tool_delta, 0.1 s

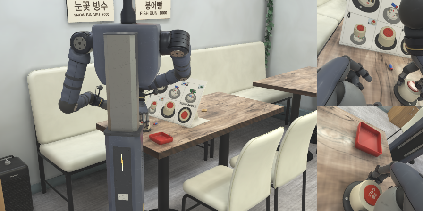R -87 678 1899, -1 100 0, 23 0 -97, 52, tips 16 13 124, 24 80 125, 5 80 126, -10 43 56, -22 42 51. L -223 634 1973, 69 57 -45, -54 -1 -84, 27, tips 15 -18 124, 15 -76 126, 6 -44 74, -10 -40 66, -21 -39 60. Base. Camera 713, 0 28 96, 100 1 0

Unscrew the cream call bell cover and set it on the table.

R500500500499501448485t501530494i499486498m500485496r500499500l501500501 L500500500500500500501t500500500i500500500m500500500r500501500l500501499 B500500500
